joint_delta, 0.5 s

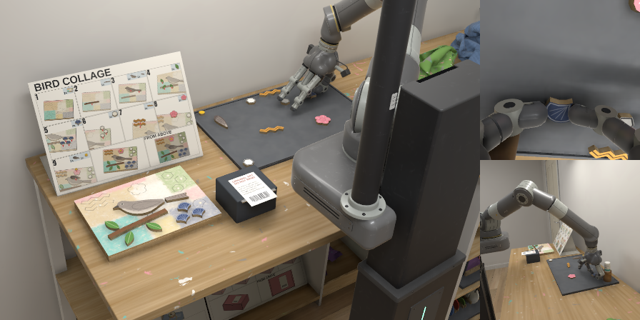R joints 56 64 33 79 -42 50 -128, 630 -334 22, 14 12 -98, -12 99 10, 20, tips 0 -25 158, 30 116 164, 0 19 160, -30 116 164. Torso joints 849. Base. Camera -720 960 1136, 64 -48 -60, -58 -81 3

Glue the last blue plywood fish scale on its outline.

R503426530574503516480485t500501499i500494505m500497499r500500500 B500500500
